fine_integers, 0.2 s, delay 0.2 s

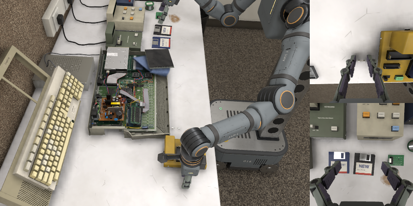R 568 -217 91, 35 0 -94, 0 -100 0, 106. L 450 643 20, 0 0 -100, 0 -100 0, 32. Camera 566 1093 926, 0 -65 -76, -100 -5 4
56795,-21669,9090,-30894,5,-5600,10594,45017,64316,2050,31400,-33,-20,3169

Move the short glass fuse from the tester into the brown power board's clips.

56781,-21684,9096,-30882,9,-5598,10597,44991,64338,1948,31406,-21,-21,1067
